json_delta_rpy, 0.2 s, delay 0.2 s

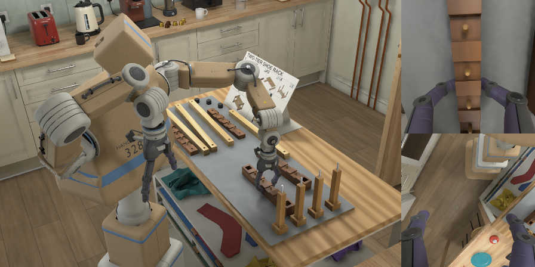R 283 -200 410, 0 0 -100, 0 100 0, 126, tips 0 -74 146, 0 74 147. L 406 324 41, 0 0 -100, 57 82 0, 33, tips 0 25 146, 0 -24 147. Base. Camera 854 -1003 1161, -41 74 -53, 89 45 -5

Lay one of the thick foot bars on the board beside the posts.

{"left": {"position": {"x": -0.1, "y": -0.1, "z": 6.6}, "grip": 0.13, "index": {"index_x": 0.0, "index_y": 1.3, "index_z": -0.2}}}
